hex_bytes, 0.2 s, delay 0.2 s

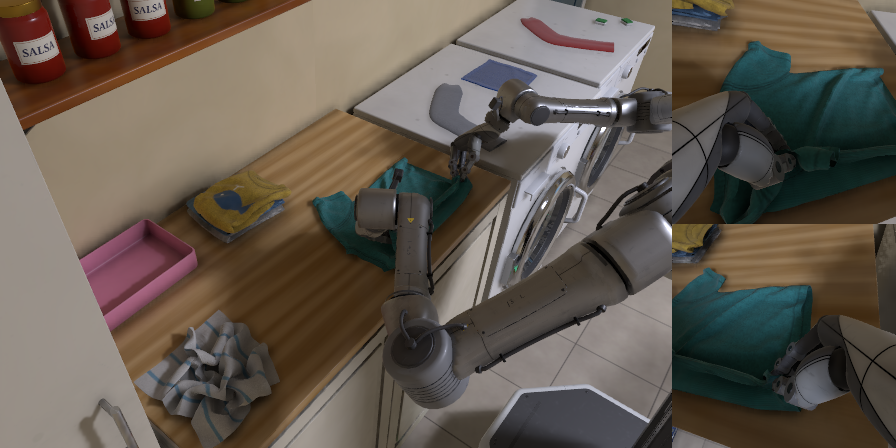R 313 875 1153, -18 67 -72, -71 42 57, 0, tips 19 51 132, 26 62 137, 8 56 135, -11 51 132. L 132 872 955, 65 69 30, 71 -42 -57, 0, tips 19 -50 131, 18 -65 136, 5 -60 134, -11 -56 132. Base. Camera 915, 0 67 75, 100 0 0

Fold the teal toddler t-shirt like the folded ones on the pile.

8318337E27A37D17B4FFF7D368C8A08298ED85980288A82C80685C7FF81F7D57E48697CB859FFF7CD96B89981E72285680877A82B8007A3801800800800
